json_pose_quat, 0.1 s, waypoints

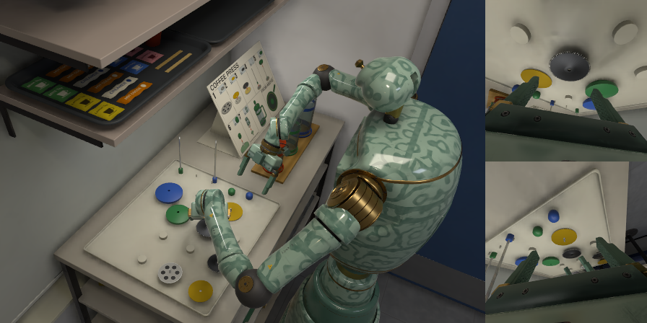R 410 -1 113, 16 47 -87, -95 32 -1, 110. L 477 183 69, 26 -43 -87, 86 51 1, 100. Base. Camera 4 1010 1165, 30 -68 -66, -89 -46 6
{"right": {"position": [0.410, -0.001, 0.113], "rotation": [0.211, -0.564, 0.785, 0.147], "gripper": 0.110}, "left": {"position": [0.477, 0.183, 0.069], "rotation": [0.226, 0.481, 0.838, -0.125], "gripper": 0.100}, "base": [0.000, 0.000, 0.000]}

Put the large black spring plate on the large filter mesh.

{"left": {"position": [0.477, 0.185, 0.070]}}
